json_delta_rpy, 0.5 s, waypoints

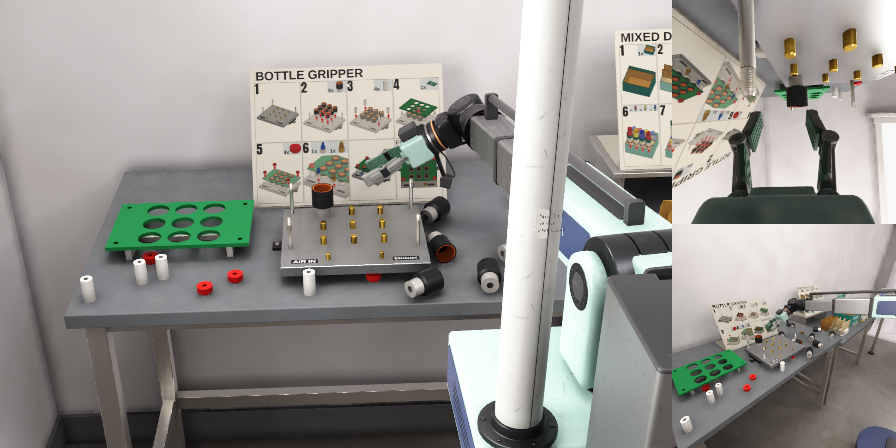R 834 274 128, 13 84 -53, -99 16 1, 56. Camera -847 385 923, 88 -2 -48, -4 -100 -3

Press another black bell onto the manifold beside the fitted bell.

{"arm": {"position": {"x": 22.7, "y": -130.2, "z": -4.6}, "rotation": {"roll": 5.1, "pitch": -1.2, "yaw": 10.6}, "grip": 0.63}}
